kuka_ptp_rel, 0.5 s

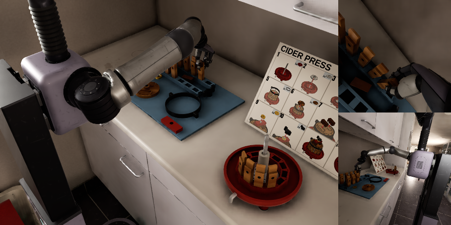R joints 105 5 56 60 -79 -56 55, 614 34 86, -24 1 -97, 97 -1 -24, 10, tips 13 28 104, 20 51 105, 5 50 105, -8 34 49. Torso joints 840. Base. Camera -236 -894 868, 46 63 -63, 78 -63 -7

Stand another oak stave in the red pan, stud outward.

PTP_REL {A1 5.95, A2 8.56, A3 1.11, A4 7.98, A5 1.91, A6 -0.42, A7 -8.08}
GRIP(0.0)
SET_thumb({thumb_x -0.2, thumb_y -1.1, thumb_z 0.2})
SET_ring({ring_x 0.0, ring_y 1.0, ring_z -0.5})
